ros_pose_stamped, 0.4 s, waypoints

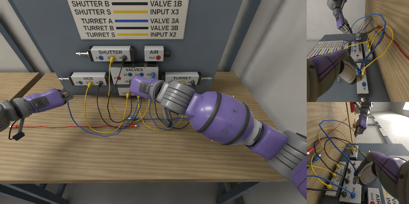R 587 39 187, 83 -3 -56, 15 97 18, 1, tips 15 35 124, 17 58 126, 6 45 64, -10 43 56. L 585 353 142, 88 1 -48, -14 96 -25, 1, tips 15 -36 123, 16 -59 125, 7 -44 63, -10 -43 56. Base. Head 0 45. Camera 164 0 527, 71 0 -70, 0 -100 0
right_pose: {position: {x: 0.5869, y: 0.0388, z: 0.1866}, orientation: {x: 0.109, y: 0.876, z: 0.044, w: 0.468}}
right_gripper: {position: 0.0009}
right_thumb: {thumb_x: 0.0155, thumb_y: 0.0353, thumb_z: 0.1241}
right_index: {index_x: 0.0170, index_y: 0.0578, index_z: 0.1260}
right_middle: {middle_x: 0.0064, middle_y: 0.0446, middle_z: 0.0635}
right_ring: {ring_x: -0.0102, ring_y: 0.0435, ring_z: 0.0557}
left_pose: {position: {x: 0.5855, y: 0.3526, z: 0.1416}, orientation: {x: -0.126, y: 0.852, z: -0.071, w: 0.504}}
left_gripper: {position: 0.0010}
left_thumb: {thumb_x: 0.0150, thumb_y: -0.0356, thumb_z: 0.1234}
left_index: {index_x: 0.0158, index_y: -0.0587, index_z: 0.1248}
left_middle: {middle_x: 0.0066, middle_y: -0.0444, middle_z: 0.0635}
left_ring: {ring_x: -0.0098, ring_y: -0.0429, ring_z: 0.0563}
base: {forward: 0.0000, left: 0.0000, turn_left: 0.000}
head: {pan: 0.000, tilt: 0.780}

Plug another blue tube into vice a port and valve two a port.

right_pose: {position: {x: 0.6534, y: 0.0532, z: 0.1693}, orientation: {x: 0.048, y: 0.879, z: 0.090, w: 0.467}}
right_gripper: {position: 0.0000}
right_thumb: {thumb_x: 0.0174, thumb_y: 0.0494, thumb_z: 0.1196}
right_index: {index_x: 0.0187, index_y: 0.0422, index_z: 0.1204}
right_middle: {middle_x: 0.0064, middle_y: 0.0446, middle_z: 0.0634}
right_ring: {ring_x: -0.0102, ring_y: 0.0435, ring_z: 0.0556}
left_pose: {position: {x: 0.6509, y: 0.3570, z: 0.1222}, orientation: {x: -0.054, y: 0.877, z: -0.086, w: 0.470}}
left_gripper: {position: 0.0000}
left_thumb: {thumb_x: 0.0165, thumb_y: -0.0479, thumb_z: 0.1195}
left_index: {index_x: 0.0180, index_y: -0.0462, index_z: 0.1208}
left_middle: {middle_x: 0.0065, middle_y: -0.0450, middle_z: 0.0633}
left_ring: {ring_x: -0.0099, ring_y: -0.0429, ring_z: 0.0558}
